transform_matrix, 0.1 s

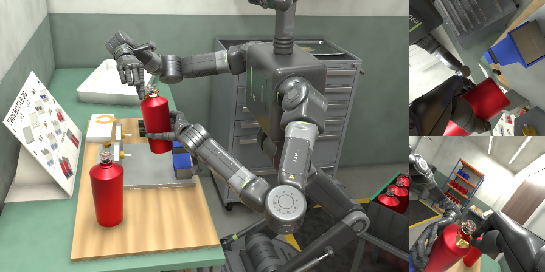R 473 29 294, -15 54 -83, -9 82 56, 0, tips 14 41 125, 16 53 126, 6 44 68, -10 41 61, -21 40 55. L 423 37 174, 76 -61 -22, 63 78 4, 70, tips 16 0 125, 21 -85 126, 4 -85 126, -12 -86 122, -27 -88 109. Base. Camera 554 1194 762, -21 -86 -46, -98 21 5
right matrix: -0.985 -0.089 -0.149 0.473 -0.157 0.824 0.545 0.029 0.074 0.560 -0.825 0.294; gripper: 0.000; thumb: 0.014 0.041 0.125; index: 0.016 0.053 0.126; middle: 0.006 0.044 0.068; ring: -0.010 0.041 0.061; little: -0.021 0.040 0.055
left matrix: -0.151 0.630 0.762 0.423 0.168 0.776 -0.609 0.037 -0.974 0.036 -0.222 0.174; gripper: 0.070; thumb: 0.016 0.000 0.125; index: 0.021 -0.085 0.126; middle: 0.004 -0.085 0.126; ring: -0.012 -0.086 0.122; little: -0.027 -0.088 0.109
base: 0.000 0.000 0.000

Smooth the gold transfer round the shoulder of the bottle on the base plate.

right matrix: -0.988 -0.120 -0.101 0.470 -0.155 0.844 0.514 0.033 0.024 0.523 -0.852 0.293; thumb: 0.015 0.047 0.123; index: 0.017 0.048 0.124
left matrix: -0.091 0.628 0.773 0.426 0.106 0.778 -0.620 0.033 -0.990 0.026 -0.137 0.171; gripper: 0.055; thumb: 0.014 -0.055 0.114; index: 0.020 -0.054 0.120; middle: 0.005 -0.068 0.122; ring: -0.012 -0.077 0.122; little: -0.027 -0.086 0.110
